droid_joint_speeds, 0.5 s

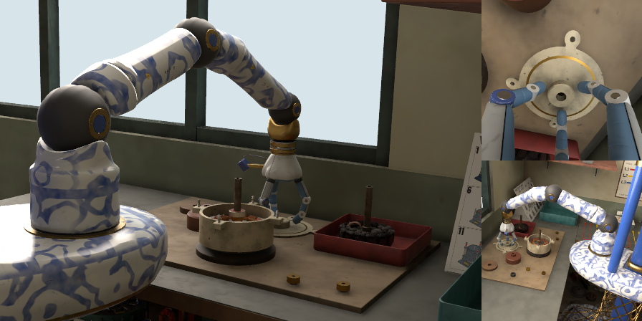R joints -22 64 -11 60 12 57 1, 643 172 40, 0 0 -100, 98 17 0, 58, tips 0 -37 146, 32 19 147, -32 18 146. Torso joints 558. Base. Camera -406 -1039 473, 60 78 -19, 80 -60 3

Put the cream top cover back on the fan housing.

[0.00, 0.03, 0.00, -0.01, 0.00, -0.02, 0.00, 0.60, 0.000, 0.002, 0.000, -0.003, 0.000, 0.001, 0.003, -0.001, -0.001, 0.000, 0.000, 0.000, 0.000]
